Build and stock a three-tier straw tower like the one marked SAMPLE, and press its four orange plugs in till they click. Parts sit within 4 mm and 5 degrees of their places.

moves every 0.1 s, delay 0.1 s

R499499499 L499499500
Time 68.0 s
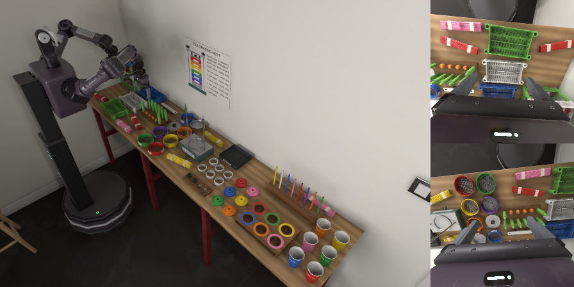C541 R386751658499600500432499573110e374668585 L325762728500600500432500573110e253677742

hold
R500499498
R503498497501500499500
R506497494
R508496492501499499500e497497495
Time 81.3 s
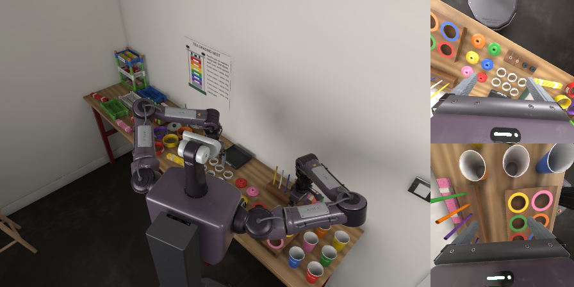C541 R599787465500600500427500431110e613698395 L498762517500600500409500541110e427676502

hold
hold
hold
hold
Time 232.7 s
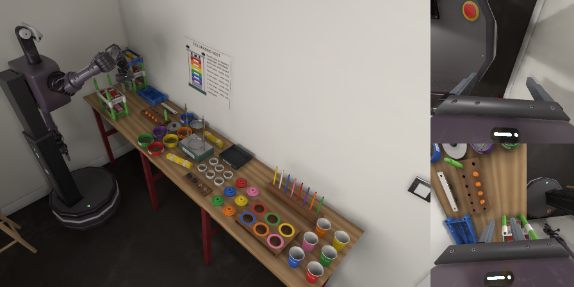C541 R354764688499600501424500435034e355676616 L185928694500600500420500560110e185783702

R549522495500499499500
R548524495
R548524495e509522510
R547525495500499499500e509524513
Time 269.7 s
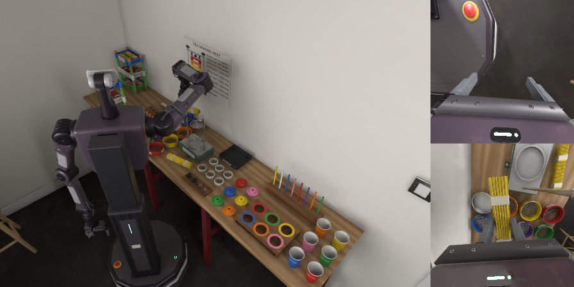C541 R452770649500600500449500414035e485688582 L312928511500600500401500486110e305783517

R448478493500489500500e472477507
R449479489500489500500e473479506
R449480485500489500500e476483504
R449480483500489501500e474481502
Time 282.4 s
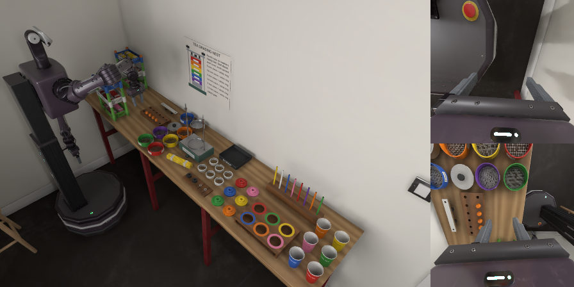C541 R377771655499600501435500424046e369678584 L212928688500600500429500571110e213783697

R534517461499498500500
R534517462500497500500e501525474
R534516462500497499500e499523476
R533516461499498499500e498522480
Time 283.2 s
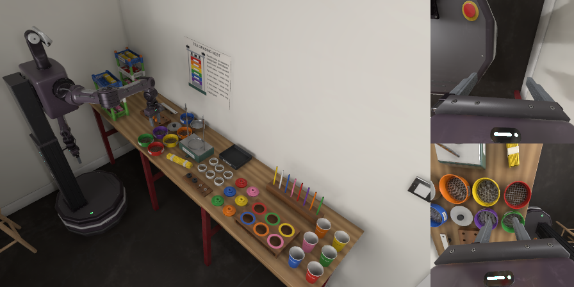C541 R408786622499600501441500419046e369698562 L212928688500600500429500571110e213783696

R533517462500497499500e501513498
R533517463500497499500e502510501
R533517463500497499500e504509505
R533517463e506509509
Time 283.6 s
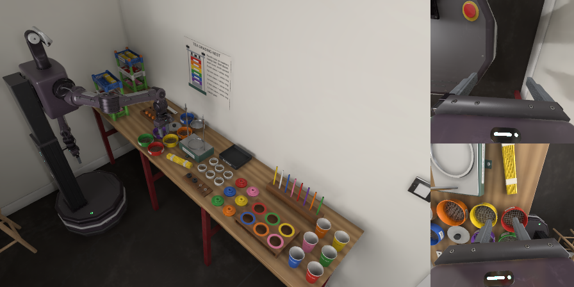C541 R423794605499600500444500417046e369704560 L212928688500600500429500571110e213783697

R532516464500498500500e509509516
R530516466500497499500e509511520
R525514471
R520510477499499499500
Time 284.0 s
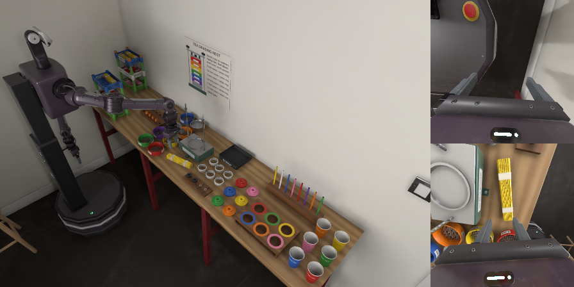C541 R438802590499600501447500415046e372708566 L212928688500600500429500571110e213783697

R513506485
R507503491
R502501495e501508506
R499499498500500500500
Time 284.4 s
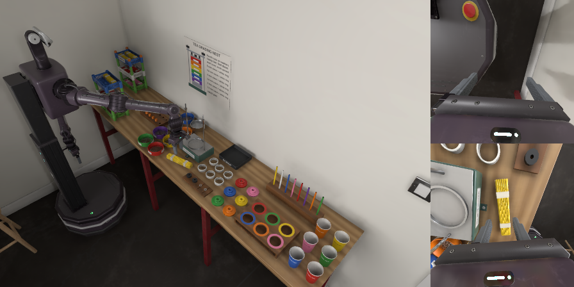C541 R445806582500600500448500414046e375711573 L212928688500600500429500571110e213783697

hold
hold
hold
hold
hold
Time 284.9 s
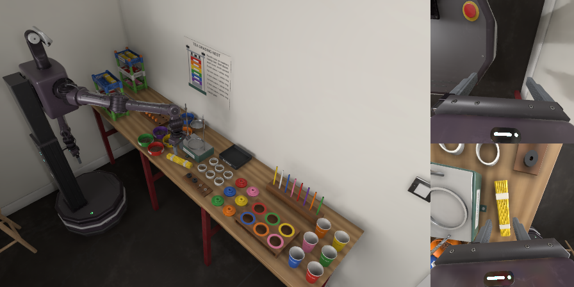C541 R445806582500600500448500414046e375713574 L212928688500600500429500571110e213783696

R497498501
hold
hold
R498500500
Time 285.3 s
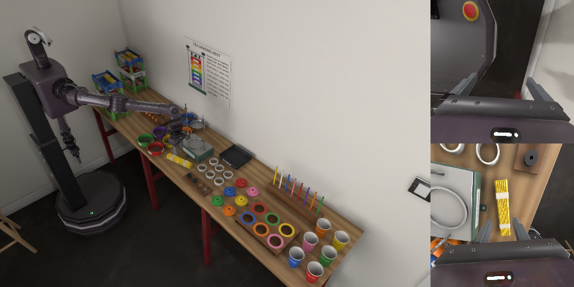C541 R445806582500600500448500414046e375712573 L212928688500600500429500571110e213783696

R498505500
R497513500
R496523499
R496530499
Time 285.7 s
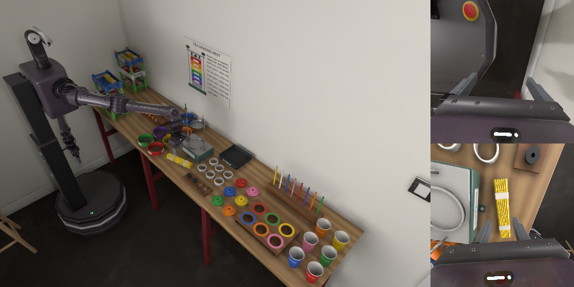C541 R445810582499600500448500414046e375714574 L212928688500600500429500571110e213783696

R497529499
R498524499500500499500
R498515500
R498508500
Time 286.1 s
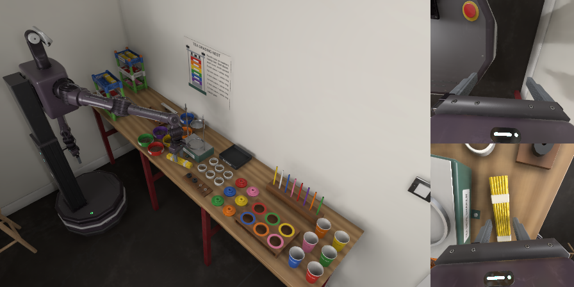C541 R444823582500600500448500414046e375720577 L212928688500600500429500571110e213783696

R499503500
hold
hold
R498498500500500500488
hold
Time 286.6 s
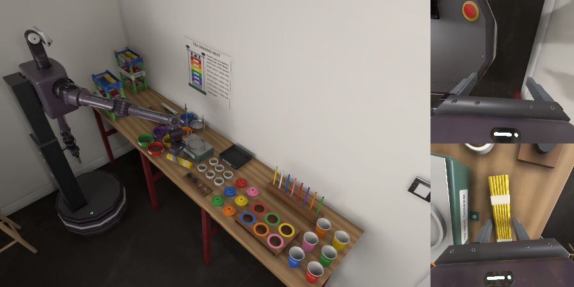C541 R444824582500600500448500414046e375722577 L212928688500600500429500571110e213783696

hold
hold
R498499500500500500497
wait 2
R498490500
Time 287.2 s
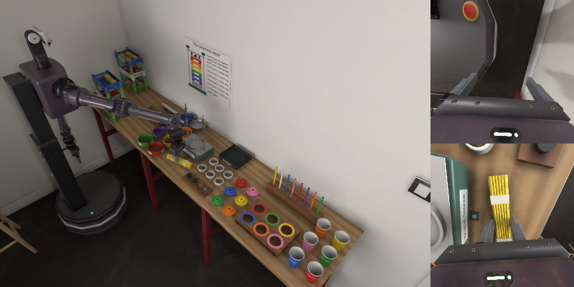C541 R444824582500600500448500414035e375722577 L212928688500600500429500571110e213783696

R498480501
R494471509
R487467518500501500500
R480471530500502500500
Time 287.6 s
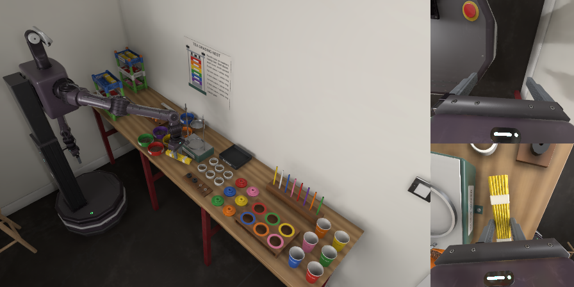C541 R442815584500600500448500414035e375717573 L212928688500600500429500571110e213783696

R474478540500503500500
R470483544500504500500e495490489
R469484544500504500500
R468485544500504500500
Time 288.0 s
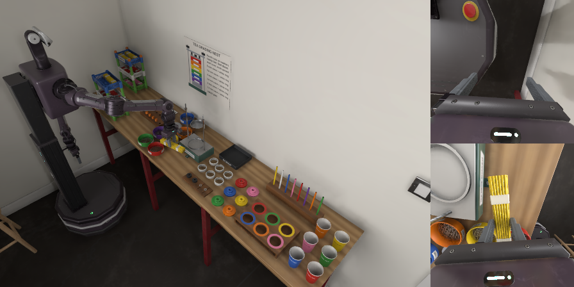C541 R431806601500600500444500417035e372711565 L212928688500600500429500571110e213783697

R467485543500504500500
R465486542500504501500
R465485541501504501500
R465484540501504500500
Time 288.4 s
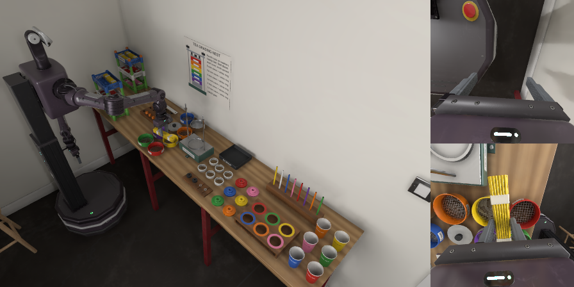C541 R417800620500600500439500421035e372710565 L212928688500600500429500571110e213783697

R464483539500504500500e505490514
R463482538500504500500e506484519
R462481537500505500500e505481518
R461480535500505501500e505482522
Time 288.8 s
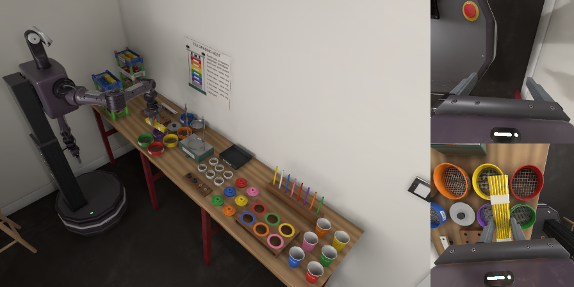C541 R401793637501600500434500425035e373706570 L212928688500600500429500571110e213783697

R461478534500505501500e504480523
R461477532501505500500e502477524
R460475531501505500500e499472525
R459473529500504501500e498474526
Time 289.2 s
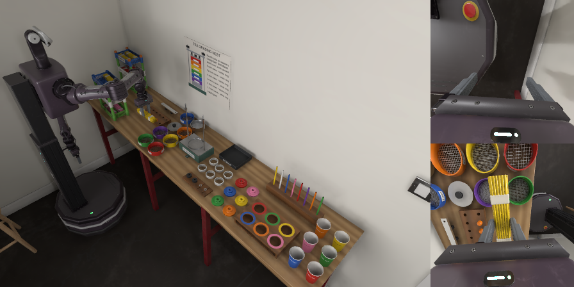C541 R384784651501600500428501430035e375697579 L212928688500600500429500571110e213783696

R459472527500504501500e496474526
R459471525500505500500e494473525
R460470523500505500500e489468525
R460469521500504501500e487469523
